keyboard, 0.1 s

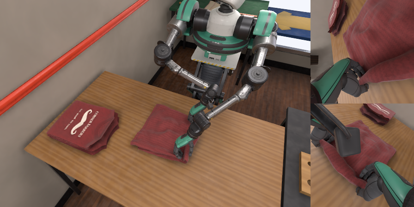R 224 908 666, 25 93 -27, -94 30 14, 31, tips 15 25 124, 21 69 125, 4 72 124, -13 69 121, -28 71 109. L 129 910 478, 18 89 -41, 94 -28 -19, 29, tips 15 -25 125, 21 -69 125, 4 -69 125, -12 -69 122, -27 -71 109. Base. Camera 1746, -2 74 67, 100 3 0

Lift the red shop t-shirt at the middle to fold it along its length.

R> r1 z10 thumb 0 -1 0 index 0 1 0 middle 0 2 0 ring 0 2 0 little 0 2 0 L> d1 r1 z5 thumb 0 2 0 index 0 -1 0 middle 0 -1 0 little 0 -1 0
